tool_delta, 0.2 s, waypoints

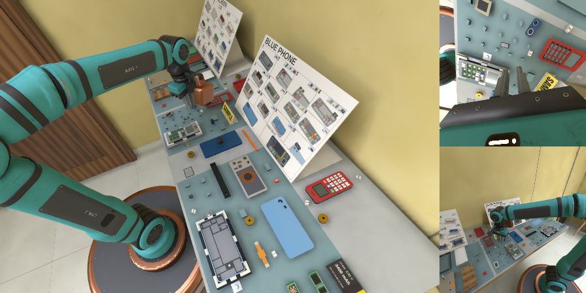R -202 558 674, 0 100 -1, 58 1 82, 17. Camera 646, -12 77 62, 99 15 0

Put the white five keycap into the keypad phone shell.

R517577501499500451500
